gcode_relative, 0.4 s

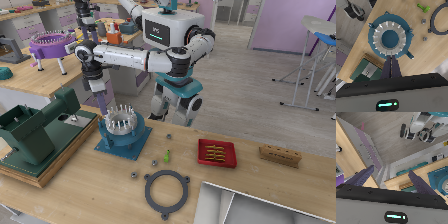R 375 -333 303, 0 0 -100, 0 100 0, 128. L 562 156 207, 0 -1 -100, 22 98 -1, 4. Base. Camera 744 759 685, -52 -57 -64, -75 66 2

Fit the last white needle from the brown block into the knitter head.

T2 G91 G1 X0.0 Y-0.2 Z-29.9 A0.0 B0.0 C0.0 S0.0
